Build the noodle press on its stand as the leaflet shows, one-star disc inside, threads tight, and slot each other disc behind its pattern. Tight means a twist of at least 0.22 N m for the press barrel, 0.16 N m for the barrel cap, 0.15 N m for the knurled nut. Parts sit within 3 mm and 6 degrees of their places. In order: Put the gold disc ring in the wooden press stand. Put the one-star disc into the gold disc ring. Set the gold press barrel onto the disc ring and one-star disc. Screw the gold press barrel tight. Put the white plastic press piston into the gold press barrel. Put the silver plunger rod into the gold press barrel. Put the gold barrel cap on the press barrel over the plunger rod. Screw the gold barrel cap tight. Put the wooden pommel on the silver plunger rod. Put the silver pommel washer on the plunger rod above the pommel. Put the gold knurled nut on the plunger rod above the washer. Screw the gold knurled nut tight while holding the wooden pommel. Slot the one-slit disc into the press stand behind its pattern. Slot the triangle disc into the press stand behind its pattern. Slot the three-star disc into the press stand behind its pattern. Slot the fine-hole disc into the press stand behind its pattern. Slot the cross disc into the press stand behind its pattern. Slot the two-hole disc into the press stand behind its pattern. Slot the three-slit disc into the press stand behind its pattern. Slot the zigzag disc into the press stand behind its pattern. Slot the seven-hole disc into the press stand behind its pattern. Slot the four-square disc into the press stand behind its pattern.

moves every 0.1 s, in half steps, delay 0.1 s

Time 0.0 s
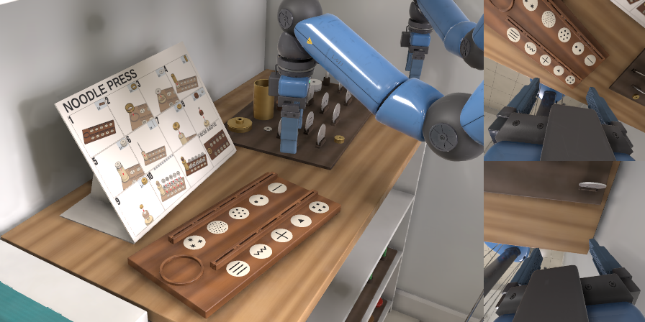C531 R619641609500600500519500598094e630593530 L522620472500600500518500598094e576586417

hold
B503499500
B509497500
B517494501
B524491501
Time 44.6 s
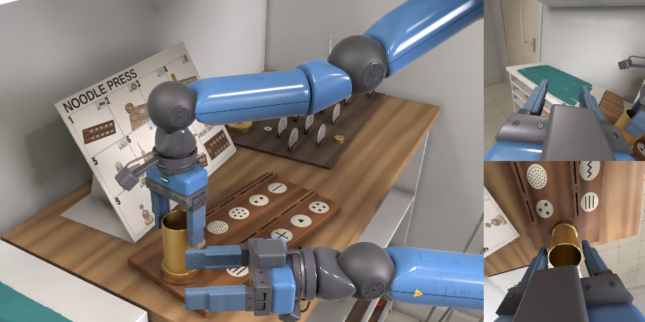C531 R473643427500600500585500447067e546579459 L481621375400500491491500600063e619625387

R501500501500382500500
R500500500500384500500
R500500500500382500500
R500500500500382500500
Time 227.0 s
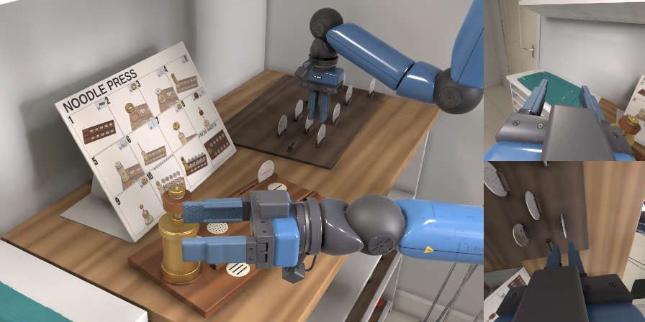C531 R547646549500600500589500453018e608606500 L481602375400500493493500600064e619605387

R514522521500498500500
R506516505
hold
hold
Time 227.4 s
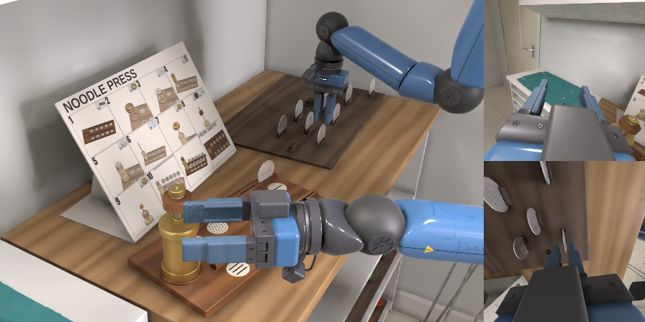C531 R550650553500600499589500455018e609606501 L481602375400500492492500600064e619605387

hold
hold
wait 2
R500510500
R501520499
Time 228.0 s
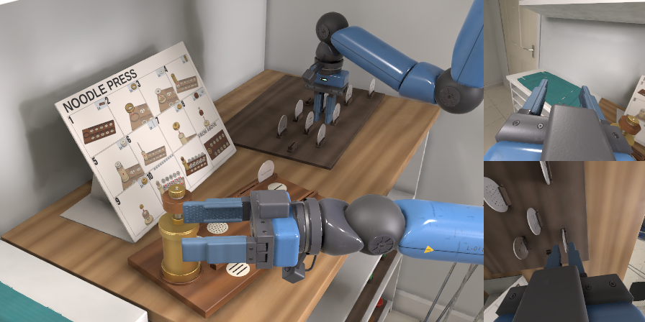C531 R550650553500600500589500455018e609606501 L481602375400500492492500600064e619605387

R501524499
R500522500
R500512500
R500504500
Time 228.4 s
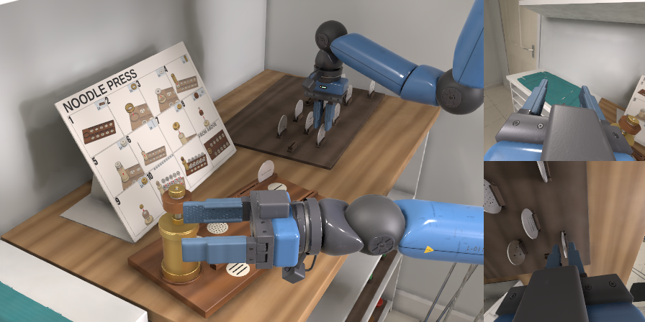C531 R550654553500600500589500455018e609606501 L481602375400500492492500600064e619605387

hold
R500498500500500500482
R500498500
hold
hold
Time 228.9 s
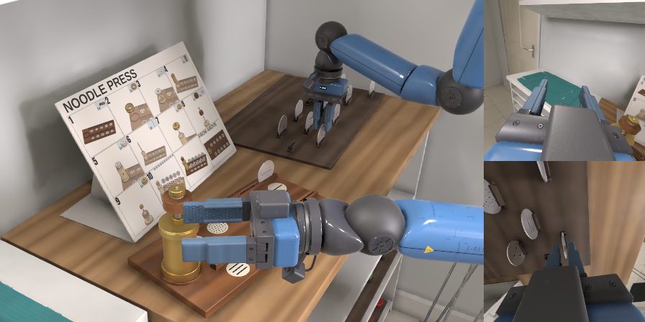C531 R550655553500600500589500455018e609606501 L481602375400500492492500600064e619605387

hold
hold
hold
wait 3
R500476500
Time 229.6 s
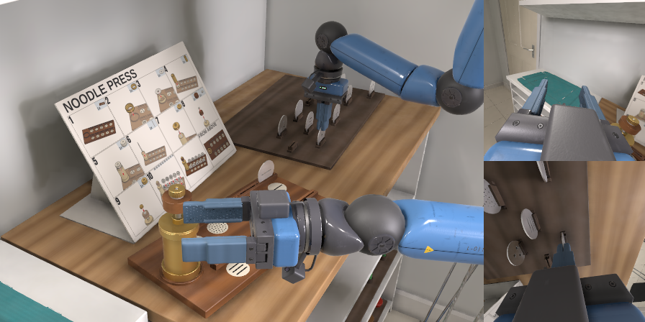C531 R550655553500600500589500455001e609606501 L481602375400500492492500600064e619605387

R500454497
R495452482503502500500
R488464462
R477480427501506501500
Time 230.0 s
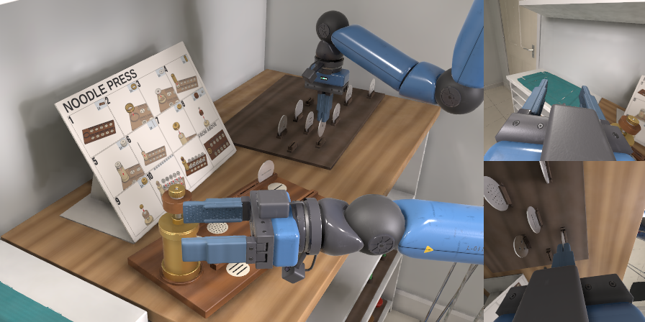C531 R549647551500600501589500454001e609606500 L481602375400500492492500600064e619605387

R467494397501510501500
R465500381503510500500
R462500379504510501500
R462500379503510503500
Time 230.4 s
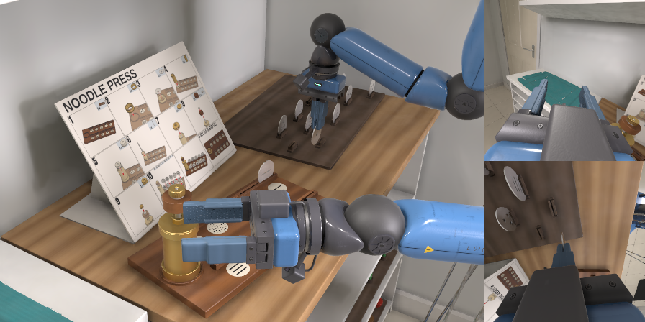C531 R543645531500600503586502449001e612607495 L481602375400500492492500600064e619605387

R463500380502510504500
R462500381501510501500
R462500381501510501500
R460500380502510504500
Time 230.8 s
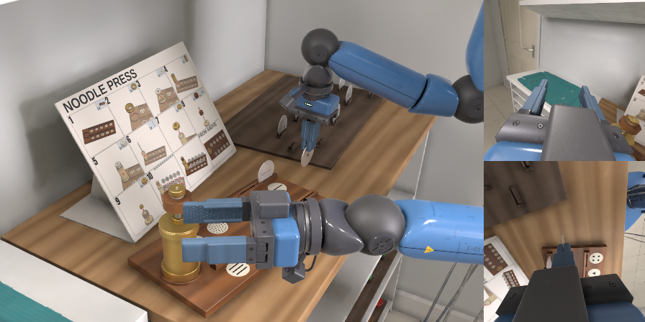C531 R535645505499600506582505443001e612607492 L481602375400500492492500600064e619605387

R460500380502510504500
R463498388501510501500
R470500402501508501500
R480512436500506503500
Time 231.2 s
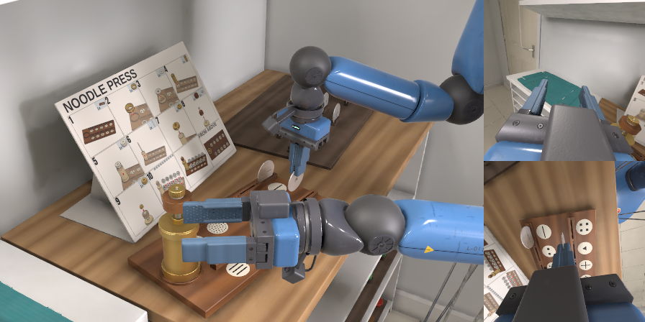C531 R526645479497600509578508437001e604606488 L481602375400500492492500600064e619605387

R489520468
R495514490
R499504499
hold
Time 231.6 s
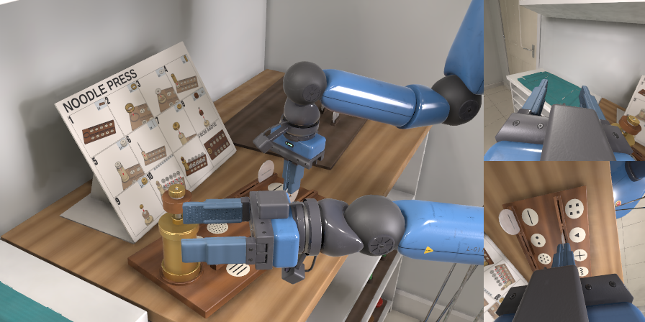C531 R523648470497599510576509435001e601605486 L481602375400500492492500600064e619605387

hold
hold
hold
hold
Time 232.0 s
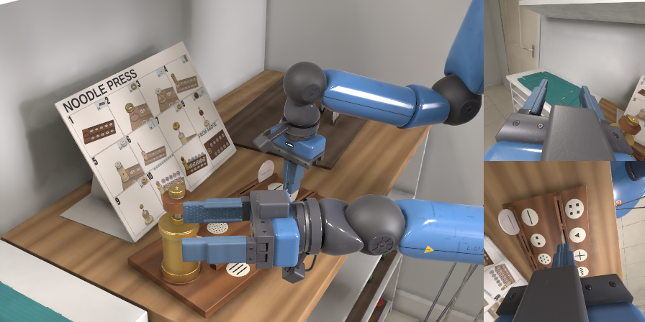C531 R523648470496600509576509435001e601605486 L481602375400500492492500600064e619605387

hold
R500502500
R500506500
R500508500
hold
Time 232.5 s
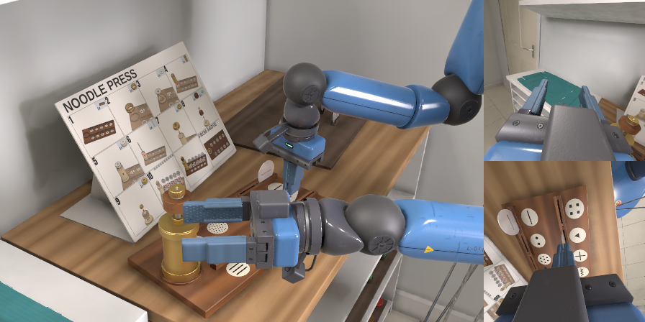C531 R523648470496600509576509435001e601605486 L481602375400500492492500600064e619605387

R501502499
R503502497
R504504496499500499500
R504504496497500497500
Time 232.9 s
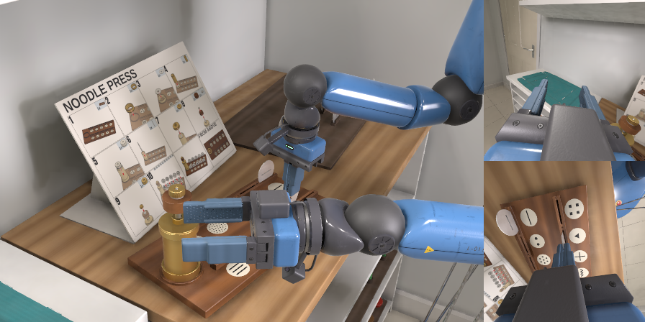C531 R524649470496599509576509435001e601605486 L481602375400500492492500600064e619605387

R501502499496500496500
R499504501495500493500
R497506503495500493500
R497506503494500495500
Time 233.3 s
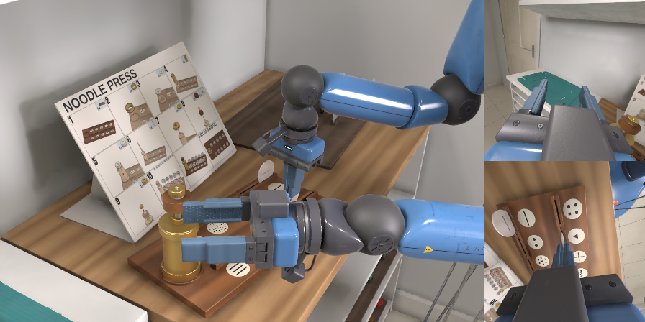C531 R524650470499600507576505435001e600605486 L481602375400500492492500600064e619605387

R497508503494500495500
R497508503
hold
R499500501500500500517
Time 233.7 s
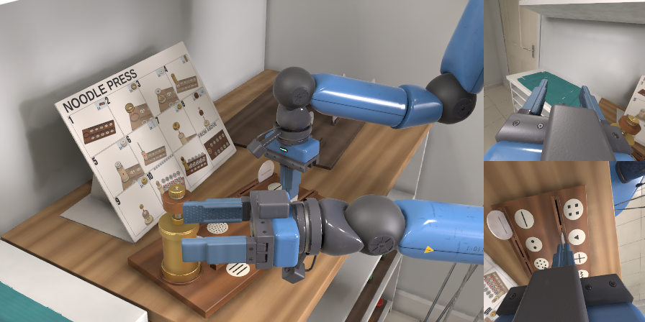C531 R523652471503600504576500435001e598605486 L481602375400500492492500600064e619605387

hold
R500500500
hold
hold
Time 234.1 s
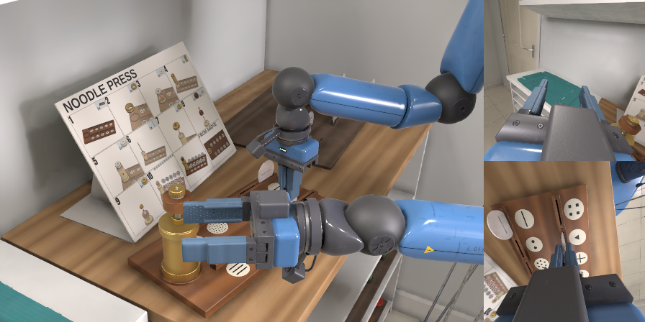C531 R523652471503600503576500435008e598605486 L481602375400500492492500600064e619605387

hold
hold
hold
R501474501
R499448504
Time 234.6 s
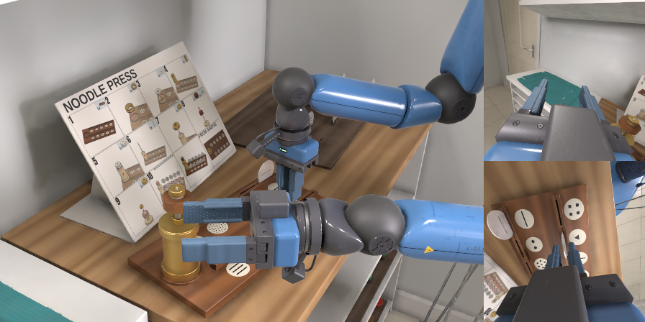C531 R523651471503600504576500435018e598605486 L481602375400500492492500600064e619605387

R498438511497498506500
R498444523498498511500
R499456540496498513500
R500466557495496514500
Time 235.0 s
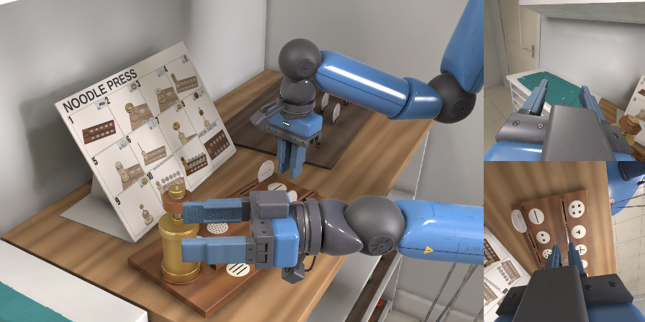C531 R522639474497600502576504436018e599605487 L481602375400500492492500600064e619605387

R502484581496494507500
R503500600497492500500
R504512609496492499500
R505516613497492497500
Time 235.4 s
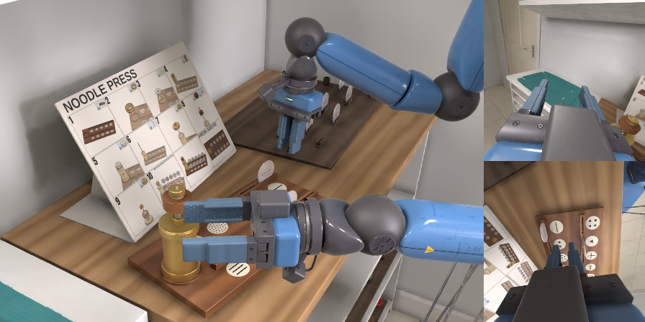C531 R523636493493600498579505439018e602606491 L481602375400500493493500600064e619605387

R507516614494492495500
R507516614493492493500
R505516613493492496500
R505516613493492502500
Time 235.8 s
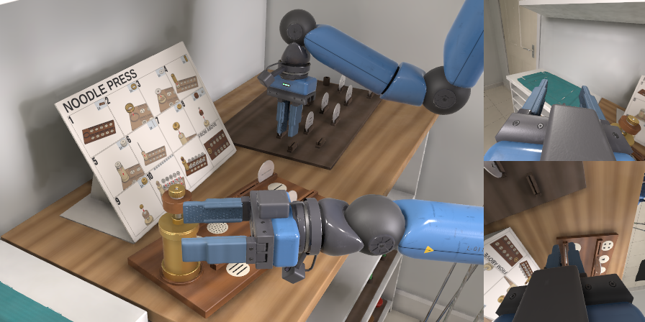C531 R524640518496600492583499444018e600605497 L481602375400500493493500600064e619605387

R504516614495492506500
R504516614495492506500
R504516614496492504500
R503514613495492506500
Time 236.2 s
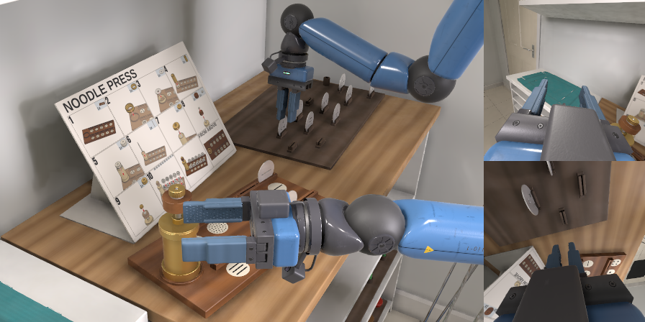C531 R525643540494599487586498449018e595603507 L481602375400500493493500600064e619605387

R502514602495492506500
R501514588496494504500
R501518555499496501500
R501522525
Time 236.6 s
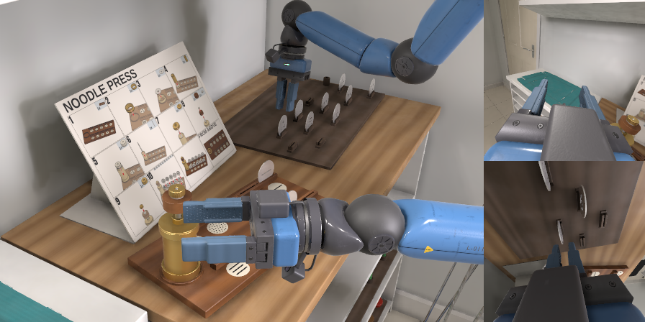C531 R526647564491598481589500454018e590598519 L481602376400500493493500600064e619605387

R502514507
R500502500501500501500
R500500500
R500500500
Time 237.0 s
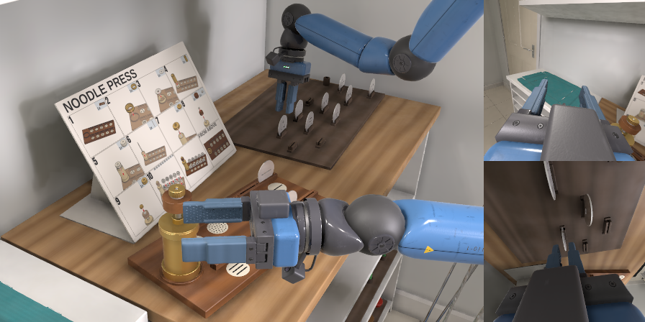C531 R526650566491598482589500455018e589597521 L481602375400500492492500600064e619605387

hold
hold
hold
R500510500
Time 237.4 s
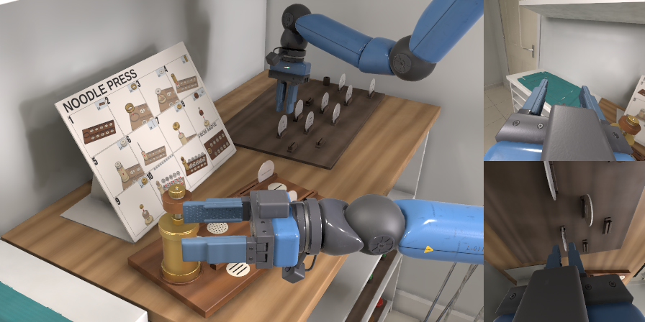C531 R526650566491598482589500455018e589597521 L481602375400500492492500600064e619605387

R500520500
R500524500
R500522500
hold
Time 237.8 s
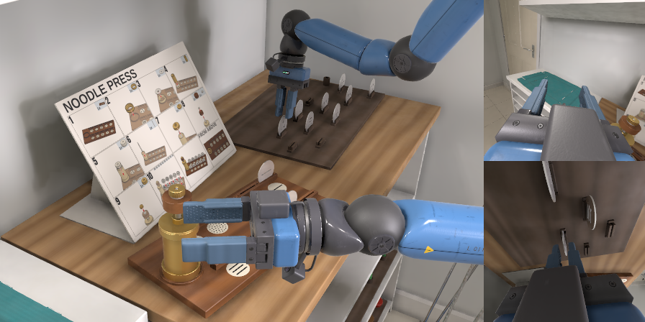C531 R526654566491598482589500455018e589597521 L481602375400500492492500600064e619605387

hold
R500500500500500500482
hold
hold
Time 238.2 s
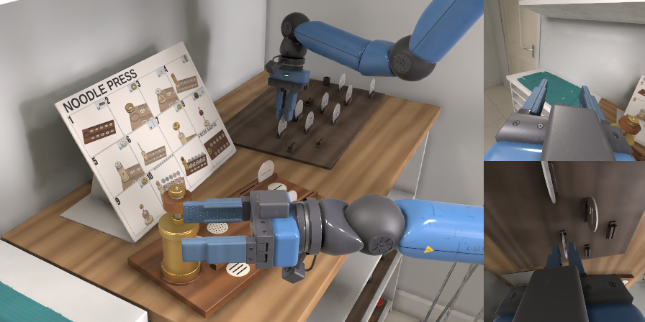C531 R526655566491598482589500455018e589597521 L481602375400500492492500600064e619605387

hold
hold
hold
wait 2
R500476500
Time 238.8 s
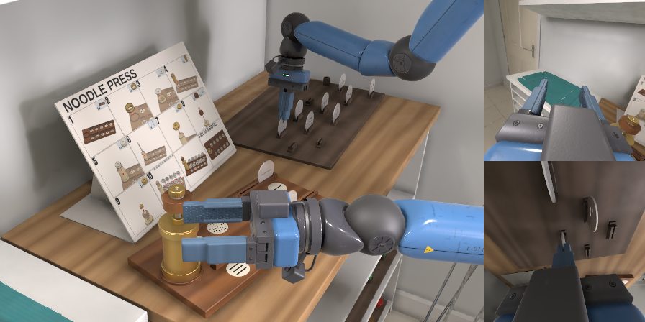C531 R526655566491598481589500455001e589597521 L481602375400500492492500600064e619605387

R498456496
R487466472500502500500
R475486445501504501500
R462496417501504501500
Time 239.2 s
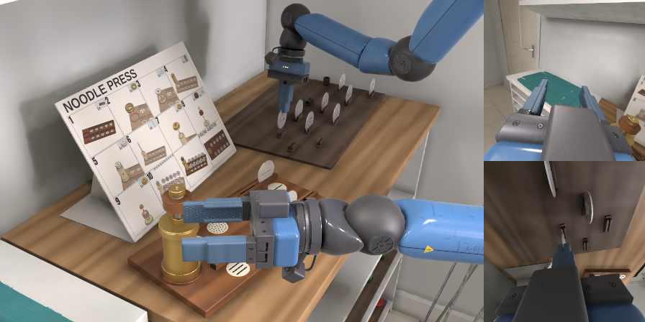C531 R525649564491598482589500454001e589597520 L481602375400500492492500600064e619605387

R453496398503506500500
R448496391503506500500
R448496391501506501500
R449496392501508501500
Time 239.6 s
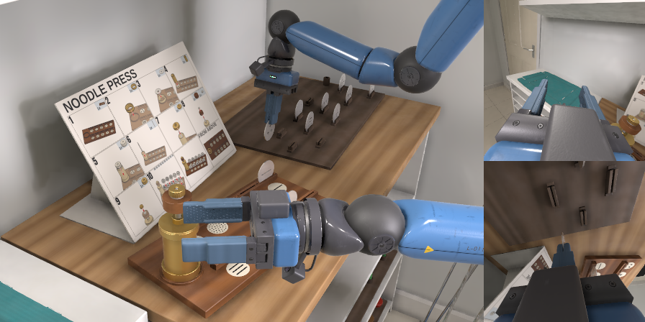C531 R515648543490598485587501451001e589600510 L481602375400500492492500600064e619605387

R449496392501508501500
R448494393500506503500
R447494392500506503500
R448496391501506501500
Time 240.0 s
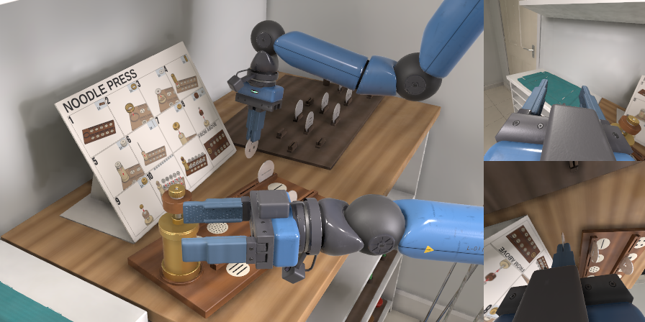C531 R504647519488598487584503446001e586600502 L481602375400500492492500600064e619605387

R448496391503506503500
R449496392501506501500
R448494393501506501500
R448494393500506503500
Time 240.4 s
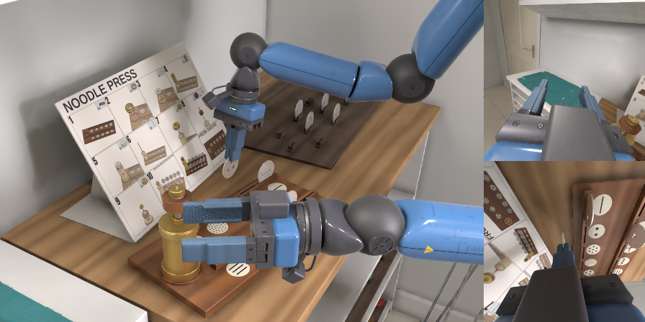C531 R494647498486598489582505443001e579598495 L481602375400500492492500600064e619605387

R449494392500508503500
R449494392503508503500
R448494393503506503500
R453496400500506503500
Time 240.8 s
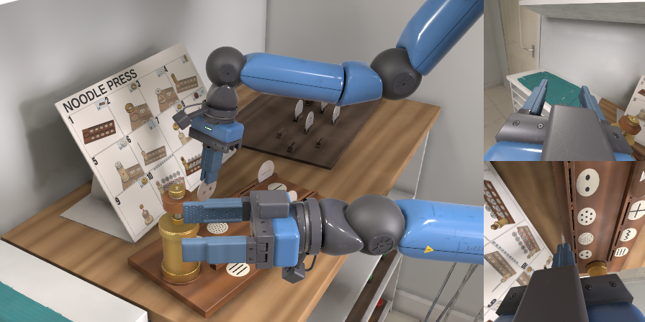C531 R482646474485598491578506438001e569592485 L481602375400500492492500600064e619605387

R461498416500504503500
R475508447501502501500
R487516475
R497512494499502501500
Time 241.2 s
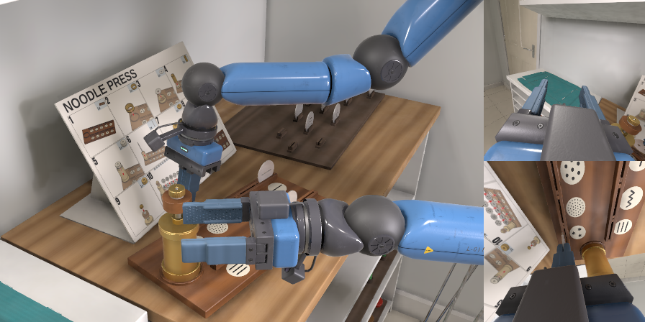C531 R472646453484598494576509436001e560583476 L481602375400500492492500600064e619605387

hold
R500500503
hold
hold
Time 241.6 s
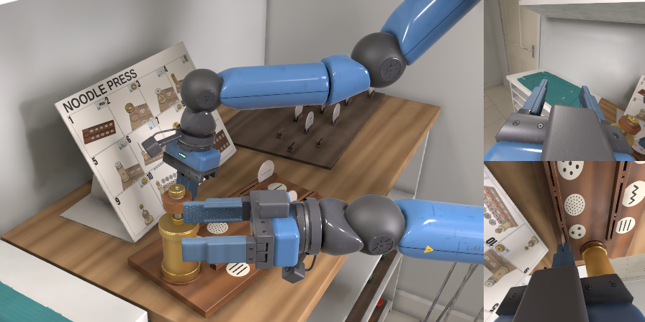C531 R472648453483598493575509435001e559582476 L481602375400500492492500600064e619605387

hold
hold
hold
hold
R500504500
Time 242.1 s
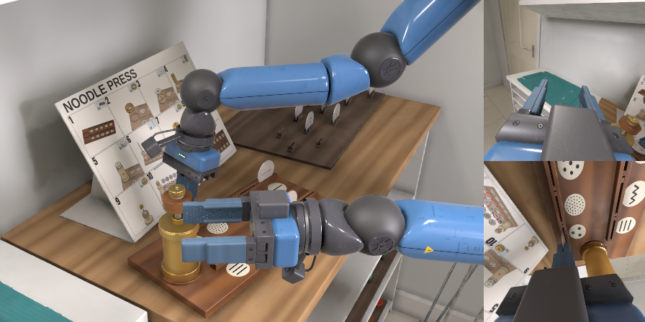C531 R472648453483598493575509435001e559582476 L481602375400500492492500600064e619605387

R501508499
R501506499
hold
R504502498
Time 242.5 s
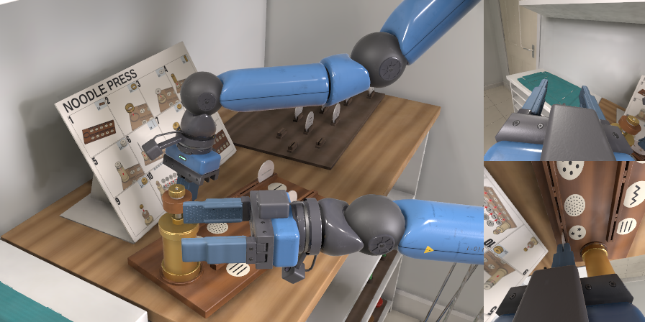C531 R472649452483598493575509435001e559582476 L481602375400500492492500600064e619605387

R506504497
R504502496499500499500
R503500497497500497500
R501504499495500493500
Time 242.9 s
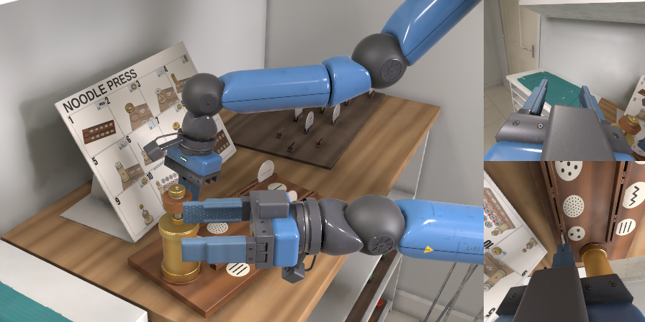C531 R472650452483598493575508435001e559583476 L481602375400500492492500600064e619605387

R499506501494498492500
R497508503493500493500
R497506503494500495500
R497506503497500494500
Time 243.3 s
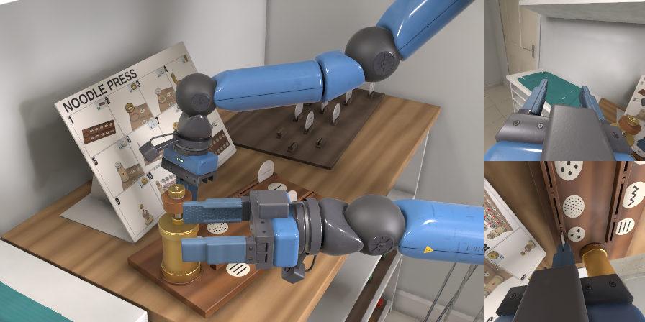C531 R472651453488599489576502435001e556580476 L481602375400500492492500600064e619605387

hold
R499502501499500499517
hold
hold
